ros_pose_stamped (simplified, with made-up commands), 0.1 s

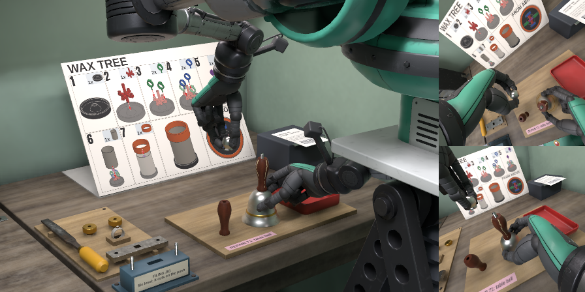R 452 -43 51, 46 65 -61, 82 -57 1, 42, tips 16 19 124, 25 74 125, 8 77 125, -10 43 56, -22 42 51. L 504 5 164, -24 0 -97, -97 -6 24, 15, tips 16 -32 124, 24 -64 125, 6 -60 124, -10 -43 56, -22 -42 51. Base. Camera -596 724 602, 80 -51 -32, -54 -84 0
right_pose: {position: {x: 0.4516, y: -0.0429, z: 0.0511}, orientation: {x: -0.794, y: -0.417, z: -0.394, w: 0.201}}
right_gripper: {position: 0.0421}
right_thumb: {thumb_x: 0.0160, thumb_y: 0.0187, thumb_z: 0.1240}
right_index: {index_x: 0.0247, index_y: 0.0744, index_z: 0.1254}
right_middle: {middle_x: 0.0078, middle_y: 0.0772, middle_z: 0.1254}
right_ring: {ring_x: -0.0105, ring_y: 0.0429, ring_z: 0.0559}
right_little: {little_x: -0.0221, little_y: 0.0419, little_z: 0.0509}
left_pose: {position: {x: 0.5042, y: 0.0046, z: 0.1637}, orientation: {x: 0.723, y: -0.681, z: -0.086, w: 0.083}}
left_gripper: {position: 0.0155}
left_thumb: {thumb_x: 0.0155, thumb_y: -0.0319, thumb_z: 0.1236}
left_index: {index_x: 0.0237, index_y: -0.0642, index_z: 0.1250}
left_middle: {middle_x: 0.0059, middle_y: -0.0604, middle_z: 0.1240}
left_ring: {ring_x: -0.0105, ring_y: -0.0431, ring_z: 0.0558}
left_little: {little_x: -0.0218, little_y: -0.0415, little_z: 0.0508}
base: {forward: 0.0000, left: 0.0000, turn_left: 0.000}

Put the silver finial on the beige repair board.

right_pose: {position: {x: 0.4512, y: -0.0436, z: 0.0443}, orientation: {x: -0.797, y: -0.417, z: -0.389, w: 0.201}}
right_gripper: {position: 0.0269}
right_thumb: {thumb_x: 0.0110, thumb_y: 0.0356, thumb_z: 0.1209}
right_index: {index_x: 0.0231, index_y: 0.0662, index_z: 0.1241}
right_middle: {middle_x: 0.0072, middle_y: 0.0679, middle_z: 0.1241}
right_ring: {ring_x: -0.0107, ring_y: 0.0432, ring_z: 0.0558}
right_little: {little_x: -0.0215, little_y: 0.0411, little_z: 0.0512}
left_pose: {position: {x: 0.5140, y: 0.0117, z: 0.1354}, orientation: {x: 0.529, y: -0.840, z: -0.104, w: 0.059}}
left_gripper: {position: 0.0005}
left_thumb: {thumb_x: 0.0166, thumb_y: -0.0448, thumb_z: 0.1197}
left_index: {index_x: 0.0219, index_y: -0.0544, index_z: 0.1221}
left_middle: {middle_x: 0.0060, middle_y: -0.0568, middle_z: 0.1220}
left_ring: {ring_x: -0.0107, ring_y: -0.0433, ring_z: 0.0554}
left_little: {little_x: -0.0213, little_y: -0.0415, little_z: 0.0508}
base: {forward: 0.0001, left: 0.0001, turn_left: 0.000}
